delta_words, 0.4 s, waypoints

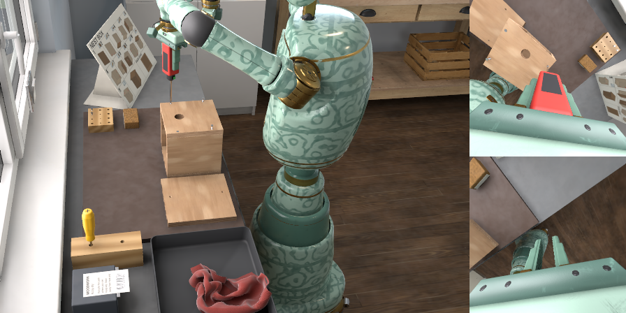R -47 928 2013, -3 100 -1, 17 2 99, 20. L -156 859 1648, -1 100 0, -65 0 76, 42. Base. Camera 1215, 3 59 80, 100 -6 0

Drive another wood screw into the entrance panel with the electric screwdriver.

R left 1 down 1 tipaway 0 L down 12 cw 1 close 10
